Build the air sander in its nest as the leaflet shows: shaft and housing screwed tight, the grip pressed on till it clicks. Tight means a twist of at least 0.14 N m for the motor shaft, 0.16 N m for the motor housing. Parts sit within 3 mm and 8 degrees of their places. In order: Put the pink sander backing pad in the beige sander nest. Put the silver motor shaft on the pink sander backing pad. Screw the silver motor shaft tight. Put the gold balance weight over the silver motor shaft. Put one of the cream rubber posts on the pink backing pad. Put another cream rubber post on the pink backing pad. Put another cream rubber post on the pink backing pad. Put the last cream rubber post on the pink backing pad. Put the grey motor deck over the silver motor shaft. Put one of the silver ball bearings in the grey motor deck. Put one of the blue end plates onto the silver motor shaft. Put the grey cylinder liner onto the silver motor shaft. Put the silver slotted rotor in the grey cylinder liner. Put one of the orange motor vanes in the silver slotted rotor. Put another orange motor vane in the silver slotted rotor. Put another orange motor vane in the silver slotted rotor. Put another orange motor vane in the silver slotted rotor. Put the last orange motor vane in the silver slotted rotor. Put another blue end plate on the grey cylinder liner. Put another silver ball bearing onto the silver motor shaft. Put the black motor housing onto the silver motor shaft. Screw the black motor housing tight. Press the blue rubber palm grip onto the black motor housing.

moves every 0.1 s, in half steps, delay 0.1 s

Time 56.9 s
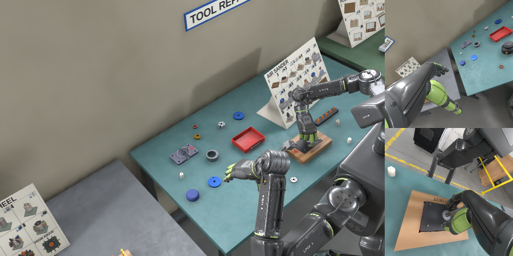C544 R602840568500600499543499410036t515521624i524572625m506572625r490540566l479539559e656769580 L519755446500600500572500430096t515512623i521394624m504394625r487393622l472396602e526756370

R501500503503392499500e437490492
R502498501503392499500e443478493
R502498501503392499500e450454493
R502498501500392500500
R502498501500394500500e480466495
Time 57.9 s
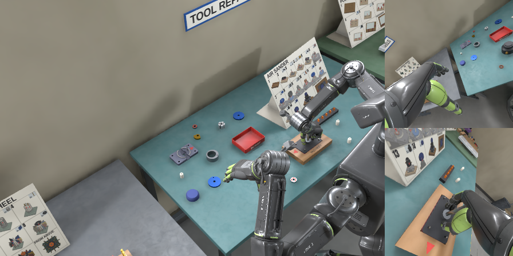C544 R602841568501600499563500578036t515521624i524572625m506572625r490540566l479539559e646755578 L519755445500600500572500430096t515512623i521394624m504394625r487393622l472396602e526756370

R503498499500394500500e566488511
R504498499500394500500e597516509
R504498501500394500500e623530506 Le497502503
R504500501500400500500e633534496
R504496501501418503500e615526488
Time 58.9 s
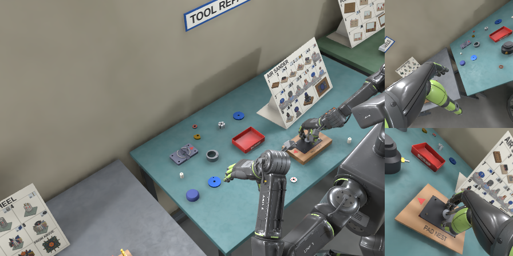C544 R602840568501600500436501577036t515521624i524572625m506572625r490540566l479539559e682760578 L519755445500600500572500430096t515512623i521394624m504394625r487393622l472396602e526756370

Rt500505500i500495500m501495500
hold
R502498501499502502500t500505500i500495500m500495500
Rt500504500i500494500m500495500
R503498499500500500500t500504500i500495500m500495500
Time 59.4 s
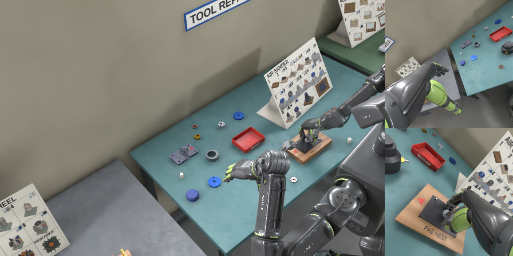C544 R602840568500600500437500578026t515526624i524567626m506567625r490540566l479539559e682760578 L520755446500600500572500430096t515512623i521394624m504394625r487393622l472396602e526756370

Rt500499500i500494500m500495500
R503498499500508500500t501504499i500497499m500499499
R503500499500530500500t501511497i499494498m500496498r500501498l500500498
R503500497500556500500t502518495i498492497m499494497r500500497
R503500499500582500500t502517495i498491497m499493497l501500497
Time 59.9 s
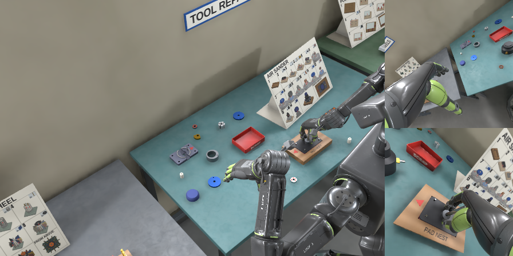C544 R602841568501600500449501586021t515528624i524564626m507564625r490540565l479539558e676761579 L520755446500600500572500430096t515512623i521394624m504394625r487393622l472396602e526756370

R500500500500600500500t502517495i498490497m499492497r500500497
R501498498502606501500r500500497l501501497
R503498499502608501500r500500497e410522496
R503500499500608500500r500500497l500500498e412490492
R503500499500606500500r500500497l500500498e414458491 Le501500498
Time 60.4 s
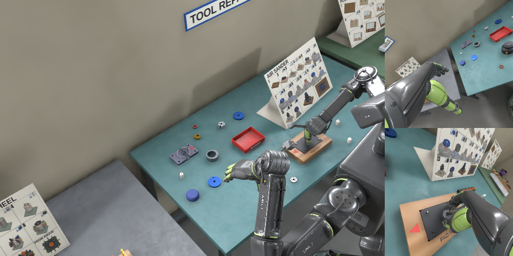C544 R602841568500600500540500592020t514529624i524564626m505563625r491540560l479540554e652766579 L519755446500600500571500430096t515512623i521394624m504394625r487393622l472396602e526755370

R503498499500606500500e433462491
R503498499500608500500e456482493
R503498499500608500500r499501498l500501499e474496495
R503498499499608502500
R503498499499606502500
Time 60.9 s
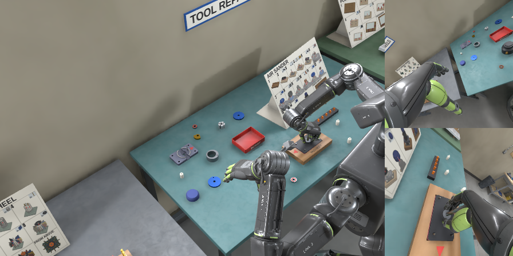C544 R602841568501600501599499515020t514529624i524564626m505563625r490540557l479540552e642761578 L519755445500600500572500430096t515512623i521394624m504394625r487393622l472396602e526756370

R504498499499606502500t503516496r500502499l500501499
R504500499499606502500
R504500499499606502500e542510508
R504500499499606502500
R504498499500608500500
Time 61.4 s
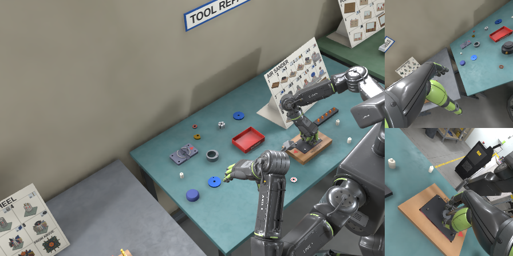C544 R602841568501600500566500425020t515528624i524563625m505562624r490542556l478542551e652765580 L519755445500600500572500430096t515512623i521394624m504394625r487393622l472396602e526756370

R504500499500608500500
R504500499501606503500
R504500499501606503500
R504500499501606503500
R504500499502606501500
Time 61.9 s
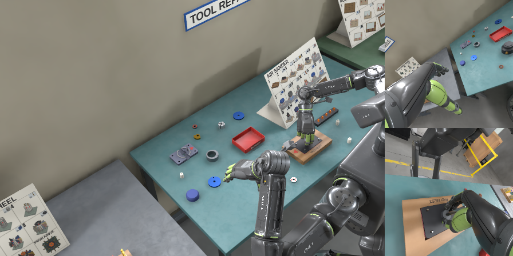C544 R602841568501600500471500404020t514528624i524563625m505563625r490542556l478542551e676766579 L519755445500600500572500430096t515512623i521394624m504394625r487393622l472396602e526756370

R504500499502604501500
R504500499501592503500
R505500498501578503500
R505500498502566501500
R503500497502546501500
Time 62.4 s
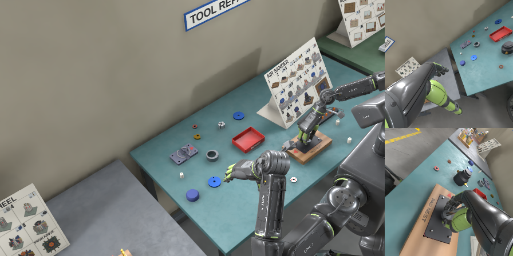C544 R602841568501600499411501454020t514528624i524564625m505563625r490542556l478542551e691764575 L519755445500600500572500430096t515512623i521394624m504394625r487393622l472396602e526756370

R503500497502530501500
R503500497502524501500
R501500496502522501500e513508494
R503500497502518501500e516522491
hold
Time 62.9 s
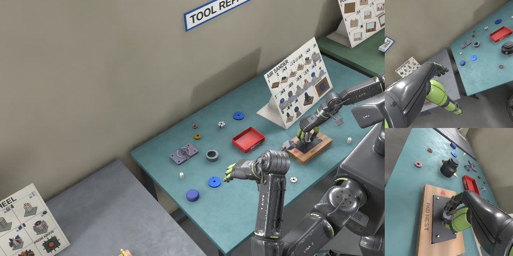C544 R602841568501600500401501486020t514528624i524563625m505563625r490542556l478542551e696765573 L519755446500600500571500430096t515512623i521394624m504394625r487393622l472396602e526756370

R503500499
hold
hold
Rt501509498i499494499m501496499e508512496
R503498499500502500500t500501500i500499500m500499500e508520494
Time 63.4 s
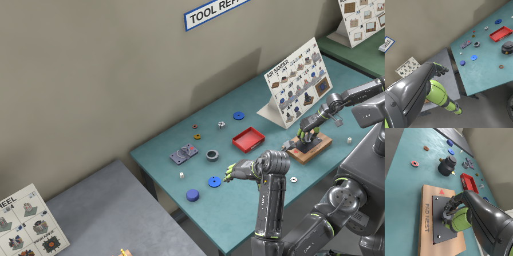C544 R602841568500600500401500488020t514528624i524564626m506563625r490542556l478542551e697767572 L519755446500600500572500430096t515512623i521394624m504394625r487393622l472396602e526756370

R504498499t500498500i500502500m500502500e506512496
R504498499500496500500t500496500i500504500m499504500e501506498
R503498499500476500500t500493500i500508500m500507500r500499502l500499501e490504503
R503498499500452500500t501494500i500508499m501508500r500499504l500499504
R500498500500432500500t501497500i500504499m501505500l500499503
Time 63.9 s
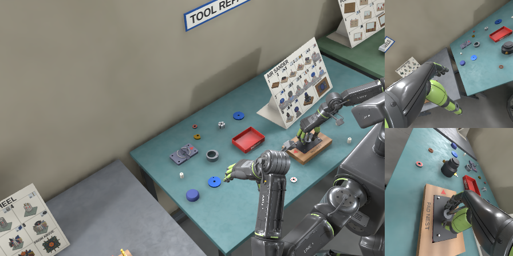C544 R603841568501600500404501472035t514522624i524572626m505571625r490541558l478541552e696769572 L520755445500600500572500430096t515512623i521394624m504394625r487393622l472396602e526756370

R498498499500422500500m501501500r500499506l501499505
R500498500500412500500i500499500l500500503
R501496498500402500500r500499505l500500503
R501496498498396499500r500500502
R501498498498392499500r500500502l500500501
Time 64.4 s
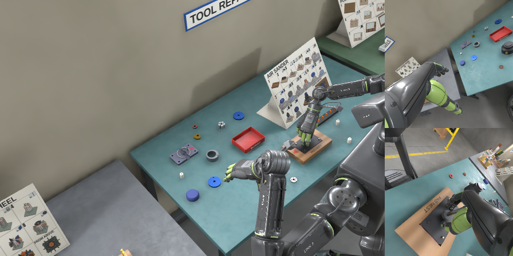C544 R603841568501600500449500414036t515521624i524572625m506572625r490540565l478540557e684772576 L520755446500600500572500430096t515512623i521394624m504394625r487393622l472396602e526756370

R500498500500392500500l500500501
R500498500503392499500
R502498501503392499500l501499501
R502498501501392498500l501499501
R502498501501392498500e425488497
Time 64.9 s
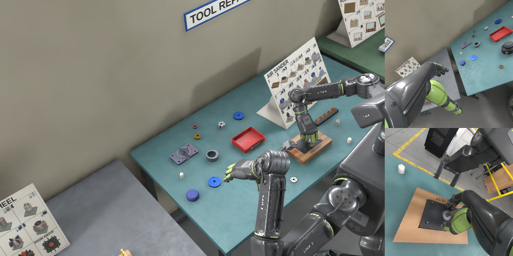C544 R603841568500600499554499416036t515521624i524572625m506572625r490540566l479539559e657775579 L519755446500600500572500430096t515512623i521394624m504394625r487393622l472396602e526756370

R500500500503392499500e429456498
R500498500502392501500e439438498
R502496501502392501500e451436495
R504498501503392499500
R504500501501394498500
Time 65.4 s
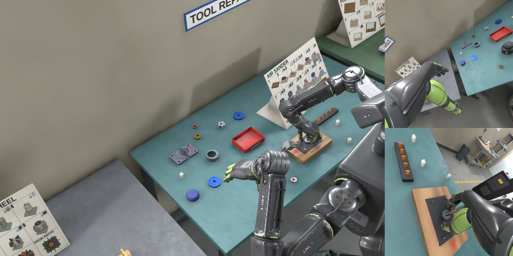C544 R602841568500600500600500492036t515521624i524572625m506572625r490540566l479539559e644764578 L519755445500600500572500430096t515512623i521394624m504394625r487393622l472396602e526756370

R502498501500394500500
R502498501500394500500e508472503
R502498501500394500500 Le500500500
R503498499500394500500
R503500499501394498500
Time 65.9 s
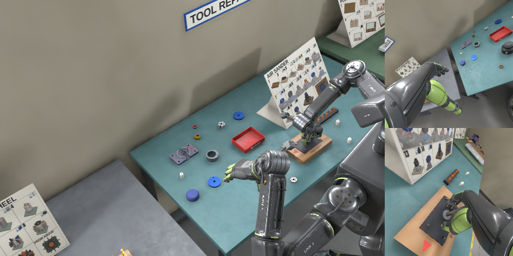C544 R603841568501600500552500585036t515521624i524572625m506572625r490540566l479539559e647757579 L519756445500600500572500430096t515512623i521394624m504394625r487393622l472396602e526756370

R502496501500394500500e569484510
R503500499500394500500e598510510
R504500499500394500500e624524504 Le500500500
R504500501500402500500e627530494
R503496503499422502500e609526486
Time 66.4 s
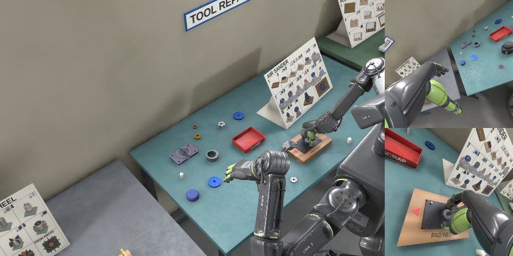C544 R602841568501600500458501591036t515521624i524572625m506572625r490540566l479539559e673758580 L520755446500600500571500430096t515512623i521394624m504394625r487393622l472396602e526755370

R503498503499448502500e577520487
R501498503501476503500
hold
R500500500500500500500
R502500501
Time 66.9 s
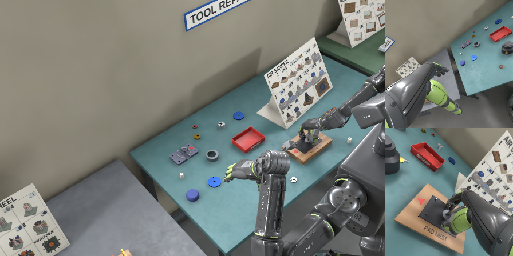C544 R602841568501600500437500578036t515521624i524572625m506572625r490540566l479539559e682761578 L519755445500600500572500430096t515512623i521394624m504394625r487393622l472396602e526756371

hold
Rt500505500i500496500m500495500
hold
Rt500505500i500496500m500495500
Rt500505500i500496500m500495500
Rt500504500i500496500m500495500
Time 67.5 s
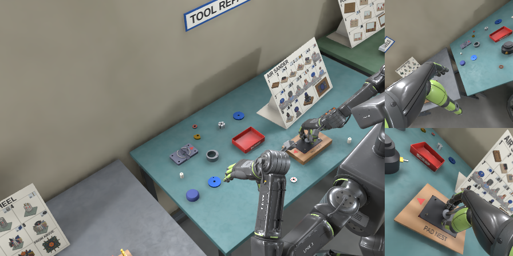C544 R603841568501600500437500578026t515526624i524568625m506567625r490540566l479539559e683761578 L519755446500600500572500430096t515512623i521394624m504394625r487393622l472396602e526756371

Rt500499500i500496500m500495500
R503498499500512500500t500501499i500501500m500499499
R503500499500536500500t501508498i499498499m500497498r500500499
R501500498500562500500t501515496i499495498m500495497r500500497l500500497
R501500498500586500500t502518495i499492498m499491497
